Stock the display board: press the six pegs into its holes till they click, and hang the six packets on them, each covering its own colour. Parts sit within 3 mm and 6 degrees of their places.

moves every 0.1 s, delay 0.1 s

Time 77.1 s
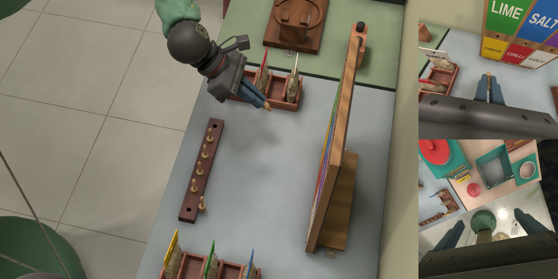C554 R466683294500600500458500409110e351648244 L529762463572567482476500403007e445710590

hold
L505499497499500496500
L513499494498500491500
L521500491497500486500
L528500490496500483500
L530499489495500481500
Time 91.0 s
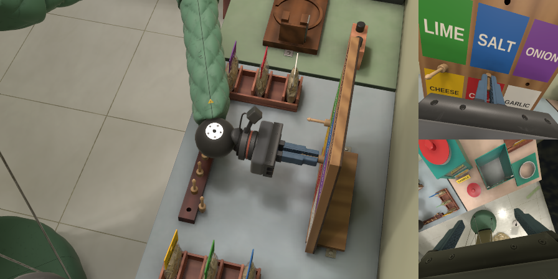C554 R466683294500600500458500409110e351648244 L557765428597500476476500403007e479729560

L500498500
L498498500
hold
hold
L498498500500501500520
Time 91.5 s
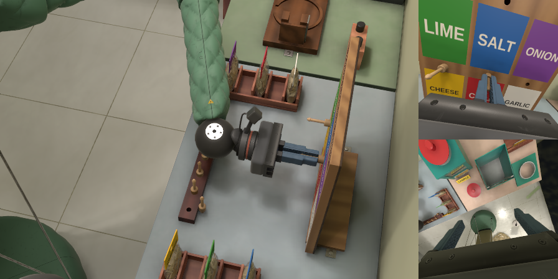C554 R466684294500600500458500409110e351648244 L557765428597500476476500403007e479729560

hold
hold
hold
hold
hold
L497498500500500501500
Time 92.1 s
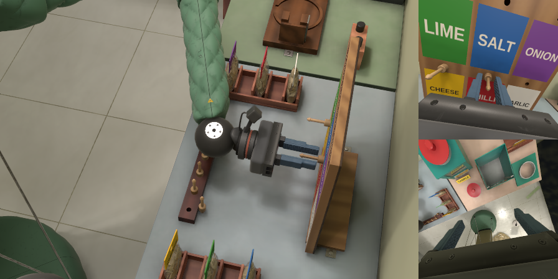C554 R466683294500600500458500409110e351648244 L557765428597500476476500403027e478729560

L492497501501500504500
L484495504502500508500e499491502
L475494506503500514500e496485507
L470495507504500517500
L471498508505500518500
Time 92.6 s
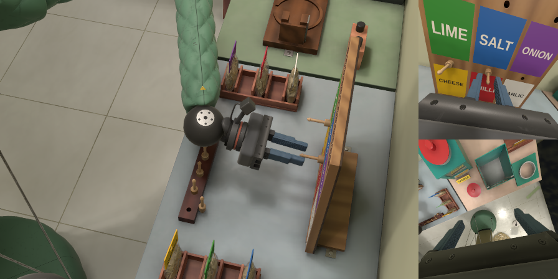C554 R466683294500600500458500409110e351648244 L547764431595520476476500403027e475723565

L474502508505500519500
L477506508505500519500
L478508508505500519500
L477508509505500519500
L477507509505500519500
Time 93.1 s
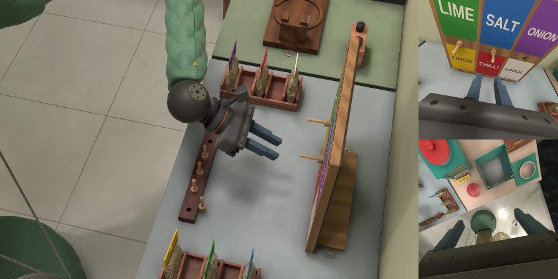C554 R466684294500600500458500409110e351648244 L534767435582554479476500403027e471718570

L477507509505500519500
L476507509505500519500e501491499
L476506509504499519500
L475506510505499520500
L475506509505500519500
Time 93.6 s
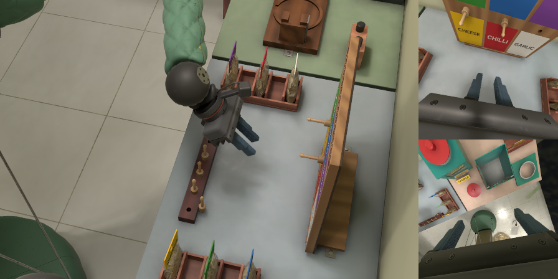C554 R466684294500600500458500409110e351648244 L522772441557581486476500403027e469714572

L476506509505500519500
L475506509505500519500
L475505509505500519500
L474505509505500519500
L473506508504500519500
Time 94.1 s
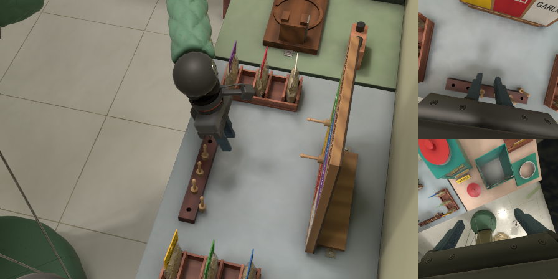C554 R466683294500600500458500409110e351648244 L508775446525597494476500403027e469713572

L472507507504500519500e506498495
L475506506504500516500
L482503504503500511500
L489502503502500506500
L495500501
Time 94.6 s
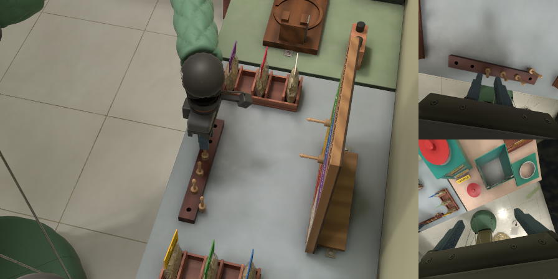C554 R466683294500600500458500409110e351648244 L498779449501600499476500403027e469712572

hold
hold
L499502500
L499507500
L499515500
L499520500
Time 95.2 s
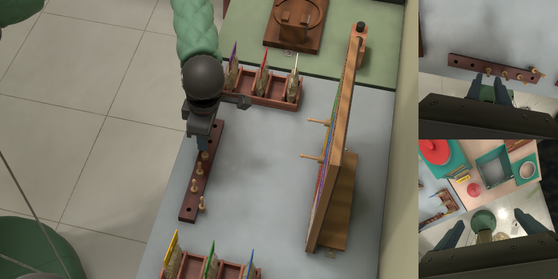C554 R466683294500600500458500409110e351648244 L498781449500600500476500403027e470713571

L499522500
L499518500
L499512499500500500500
L498506500
L499501500
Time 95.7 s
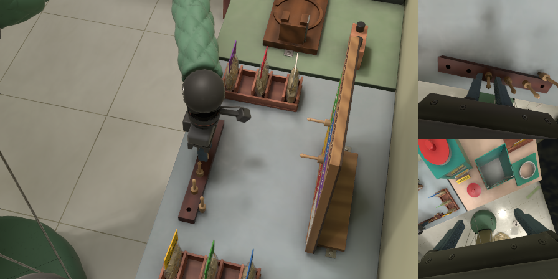C554 R466683294500600500458500409110e351648244 L498791449500600500476500403027e470716571

L499499500
L499498499500500500473
hold
hold
hold
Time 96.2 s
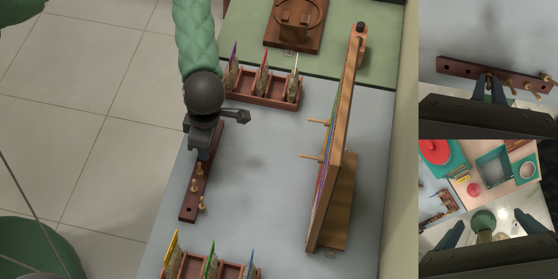C554 R466683294500600500458500409110e351648244 L498792449500600500476500403007e470716571

L499498500
L499495500
L499491500
L499484500500500499500
L500478499500500498500
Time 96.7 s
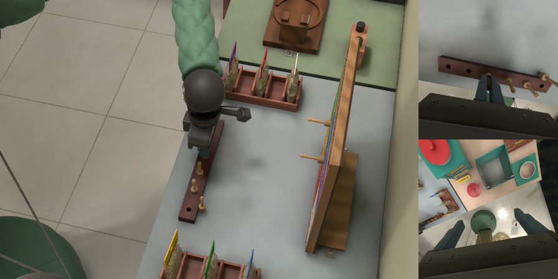C554 R466683294500600500458500409110e351648244 L498789449500600500476500403007e470715571

L504475498499500495500
L509476497498500492500
L515478493497500487500e502494499
L520481489496500483500e504494497
L521487484495500481500
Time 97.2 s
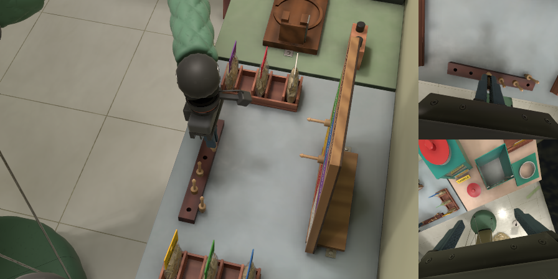C554 R466683294500600500458500409110e351648244 L504777446519598495476500403007e469712572

L521490480495500481500
L521491476495500481500
L522491475496500481500
L521491475496500481500
L521491475495500480500
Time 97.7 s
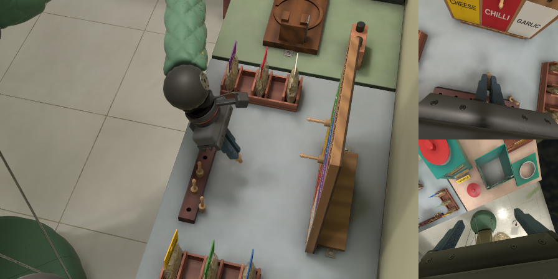C554 R466684294500600500458500409110e351648244 L517773434552585488476500403007e475715566

L521491475495500480500
L521490476495500481500e517508479
L521490475495500480500e517509480
L520490476495500481500e516512479
L519490476495500481500e516513478
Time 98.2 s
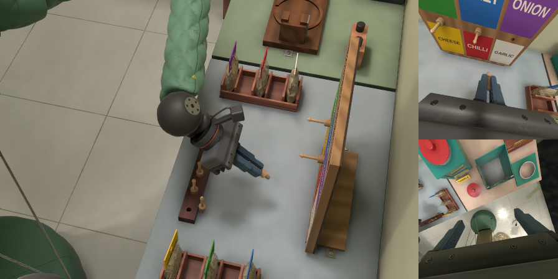C554 R466683294500600500458500409110e351648244 L528769422576562481476500403007e482718558

L520490476496500480500e517513475
L519490477496500481500
L519490477495500480500
L517493482495500481500
L516496486495500481500
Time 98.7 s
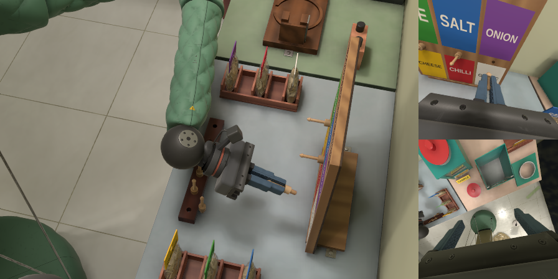C554 R466684294500600500458500409110e351648244 L540764408594526477476500403007e490727545

L514499492496500482500e506515487
L511500495496500484500e505512488
L507501498497500488500
L503500499499501493500
L501499500500501496500
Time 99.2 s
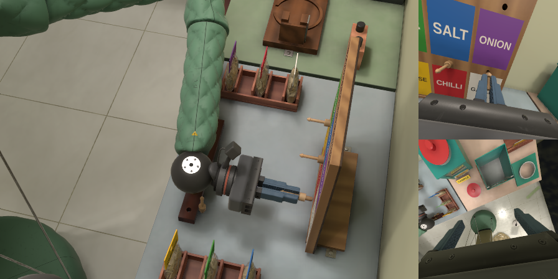C554 R466684294500600500458500409110e351648244 L546765405597501476476500403007e492732541

hold
hold
L499499500
hold
hold
hold
L499499501
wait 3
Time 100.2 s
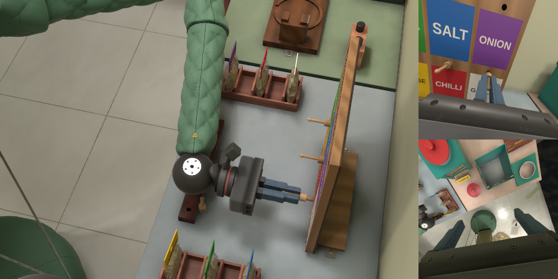C554 R466684294500600500458500409110e351648244 L546765405597500475475500403007e491733541

L501498500
L503498500
L504498499
L504498499
L505499499
L505499499
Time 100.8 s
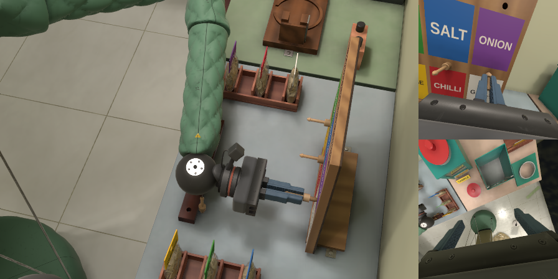C554 R466684294500600500458500409110e351648244 L548765405597500476476500403007e492733540

L504498499
L505498499
L506498498
L506498498499499500500
L507498498e505498493
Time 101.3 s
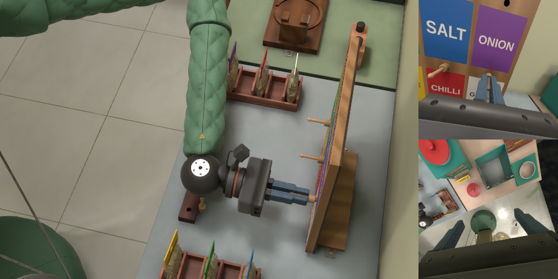C554 R466683294500600500458500409110e351648244 L550765404597500476476500403007e492733540

L508498498500500500500
L508498499
L507498499
L506498499
L504498500
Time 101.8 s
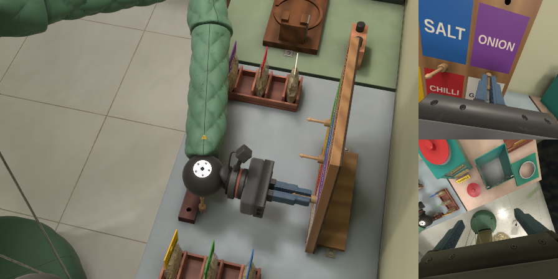C554 R465683294500600500458500409110e351648244 L551765404597500476476500403007e493732539

L502498500
L500498501
L499498501
hold
hold
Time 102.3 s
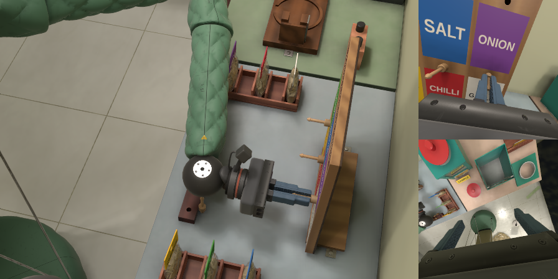C554 R466684294500600500458500409110e351648244 L551765404597500476476500403007e492732539

L499498500500500500520
hold
hold
hold
L496498501500500501500
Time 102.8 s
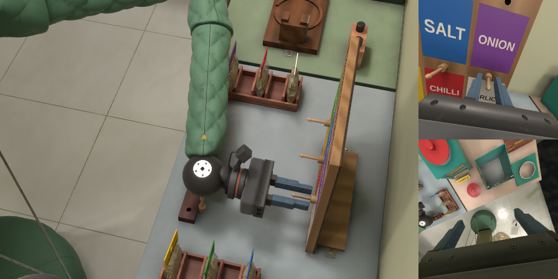C554 R466684294500600500458500409110e351648244 L551765404597500476476500403027e492732539

L492497502501500504500
L484495504502500509500
L475494506503500514500e498490508
L471495509504500517500e498484509
L473499512505500518500
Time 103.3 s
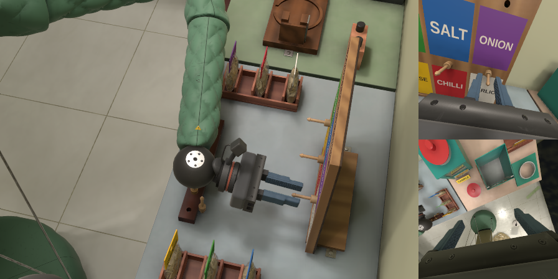C554 R466684294500600500458500409110e351648244 L543764406596517476476499403027e491727544

L476503514505500519500
L478506516505500519500
L479507516505500519500
L479508517505500519500
L479508517505500519500e494489511
